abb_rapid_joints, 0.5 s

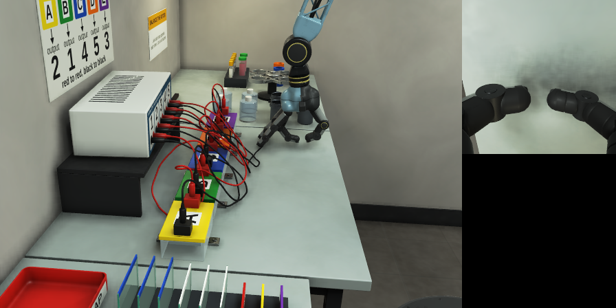R joints 16 49 11 115 -28 27 -1, 600 -82 20, -12 -5 -99, 94 33 -13, 15, tips 0 -21 158, 30 125 156, 0 18 160, -30 125 157. Torso joints 579. Base. Camera 214 1235 550, 39 -83 -39, -90 -44 2
MoveAbsJ [16.1,48.6,11.2,114.8,-28.1,26.6,-1.1], vmax, fine, tool0;
g_MoveTo 15.3;
Set_thumb [0.0,-20.5,158.1];
Set_index [30.3,125.4,156.3];
Set_middle [0.0,18.1,160.0];
Set_ring [-30.3,125.1,156.6];
Set_torso [579.0];
Set_base [0.0,0.0,0.0];

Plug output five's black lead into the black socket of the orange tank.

MoveAbsJ [15.0,46.2,8.5,122.6,-29.5,20.9,0.4], vmax, fine, tool0;
g_MoveTo 15.5;
Set_thumb [0.0,-20.9,158.1];
Set_index [30.3,123.3,157.3];
Set_middle [0.0,18.6,159.9];
Set_ring [-30.3,124.9,157.3];
Set_base [0.2,0.0,0.0];
